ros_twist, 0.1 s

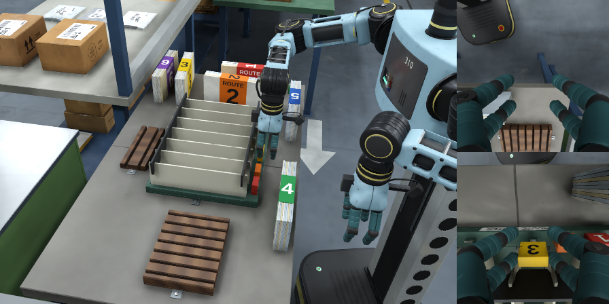R 414 -59 63, 0 0 -100, 26 97 0, 32, tips 19 -24 131, 19 24 131, -19 25 131, -19 -25 131. L 309 343 181, 0 0 -100, 25 97 0, 43, tips 19 30 131, 19 -30 131, -19 -29 131, -19 30 132. Base. Camera 625 881 811, -8 -78 -62, -100 8 2

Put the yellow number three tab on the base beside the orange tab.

right_twist: {linear: {x: 0.000, y: 0.000, z: -0.050}, angular: {x: -0.10, y: 0.02, z: 0.07}}
right_gripper: {position: 0.033}
right_thumb: {thumb_x: 0.000, thumb_y: 0.000, thumb_z: 0.000}
right_index: {index_x: 0.000, index_y: 0.000, index_z: 0.000}
right_middle: {middle_x: 0.000, middle_y: -0.002, middle_z: -0.009}
right_ring: {ring_x: 0.000, ring_y: 0.000, ring_z: 0.000}
left_twist: {linear: {x: 0.000, y: 0.000, z: 0.000}, angular: {x: 0.00, y: 0.00, z: 0.00}}
left_gripper: {position: 0.043}
left_thumb: {thumb_x: 0.000, thumb_y: 0.000, thumb_z: 0.000}
left_index: {index_x: 0.000, index_y: 0.000, index_z: 0.000}
left_middle: {middle_x: 0.000, middle_y: 0.000, middle_z: 0.000}
left_ring: {ring_x: 0.000, ring_y: 0.000, ring_z: 0.000}
cmd_vel: {linear: {x: 0.000, y: 0.000}, angular: {z: 0.00}}
